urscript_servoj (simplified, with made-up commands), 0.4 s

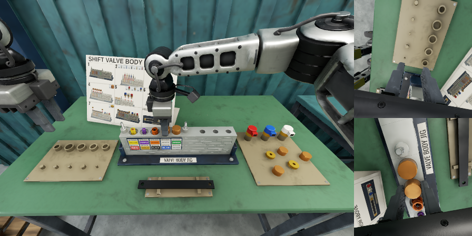R joints 105 15 -105 88 -75 80 -13, 451 -17 126, 0 0 -100, -99 13 0, 28. L joints 119 56 -110 102 -74 91 -54, 436 275 200, 1 0 -100, 99 -12 1, 30. Torso joints 438. Base. Head -8 40. Camera 125 -11 441, 76 -10 -64, -13 -99 0
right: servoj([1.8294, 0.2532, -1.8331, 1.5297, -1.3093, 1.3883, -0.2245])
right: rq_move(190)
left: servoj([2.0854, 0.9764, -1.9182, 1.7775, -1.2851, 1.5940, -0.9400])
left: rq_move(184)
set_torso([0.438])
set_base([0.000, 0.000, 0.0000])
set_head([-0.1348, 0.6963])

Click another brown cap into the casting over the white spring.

right: servoj([1.8311, 0.2546, -1.8313, 1.5289, -1.3075, 1.3918, -0.2265])
right: rq_move(165)
left: servoj([2.0841, 0.9765, -1.9189, 1.7774, -1.2861, 1.5926, -0.9406])
set_base([0.000, 0.000, -0.0002])
